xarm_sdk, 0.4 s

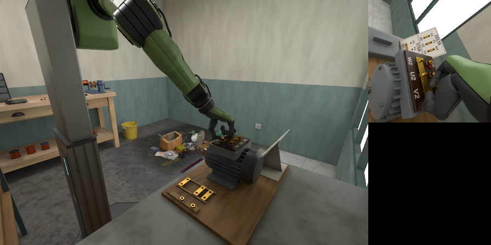R 262 -551 190, -12 -20 -97, 77 -64 4, 2, tips 18 34 106, 18 59 108, 7 44 70, -10 40 61. Base. Camera -271 -861 469, 68 66 -32, 70 -72 -1
arm.set_servo_cartesian([261.6, -550.5, 189.9, 177.5, 13.3, 49.5])
arm.set_gripper_position(22)
arm.move_thumb(17.7, 33.9, 105.6)
arm.move_index(18.2, 58.9, 107.8)
arm.move_middle(6.6, 43.7, 69.9)
arm.move_ring(-9.9, 40.3, 61.5)
base.move(0.0, 0.0, 0.0)

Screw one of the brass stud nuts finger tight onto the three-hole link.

arm.set_servo_cartesian([261.2, -548.7, 187.9, 173.4, 3.9, 19.8])
arm.set_gripper_position(0)
arm.move_thumb(17.7, 38.7, 103.4)
arm.move_index(19.3, 52.1, 105.1)
arm.move_middle(6.6, 43.8, 64.9)
arm.move_ring(-9.9, 41.3, 57.4)
base.move(-0.1, 0.0, 0.0)
